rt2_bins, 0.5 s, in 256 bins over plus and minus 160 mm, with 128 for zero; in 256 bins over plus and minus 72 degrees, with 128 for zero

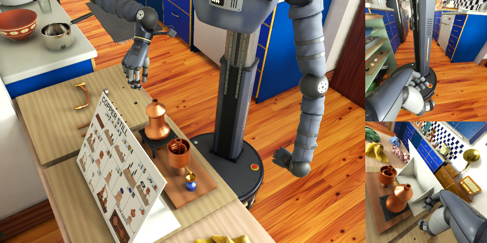R 412 -174 1063, 4 2 -100, 99 10 4, 29, tips 15 25 124, 23 69 125, 6 69 126, -10 40 66, -21 39 59. L 113 366 654, -58 21 -79, 33 94 1, 37, tips 15 -21 124, 21 -72 126, 4 -73 125, -13 -73 121, -28 -75 109. Base. Camera 1127 414 1758, -62 -36 -70, -50 87 0

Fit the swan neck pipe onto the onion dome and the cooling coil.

0 109 42 91 128 129 118 177 128 128 128 128 128 128 128 128 128 128 128 128 128 128 128 128 128 128 128 128 128 156 128 128 128 128 128 128 128 128 128 128 128 128 128 128 128 128 128 128
